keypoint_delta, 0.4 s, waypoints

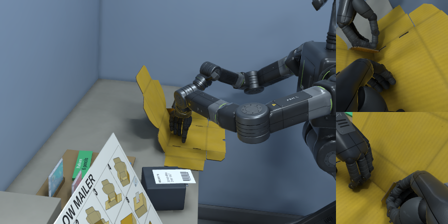R 123 635 1573, 1 94 -35, -97 -8 -24, 0, tips 17 50 116, 20 58 122, 4 61 122, -12 67 121, -27 69 109. L 112 664 1439, 0 100 -3, 6 -3 -100, 47, tips 15 -16 124, 21 -78 125, 4 -78 125, -12 -78 122, -28 -80 109. Base. Camera 1502, 3 37 93, 100 -8 0

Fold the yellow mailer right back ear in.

R493502456505514559458510555t498478508i501509504m500506504r500499500l500499500 L500511500502497488501502497t500500500i500499501m500498501r500500500l500500500 B500500500
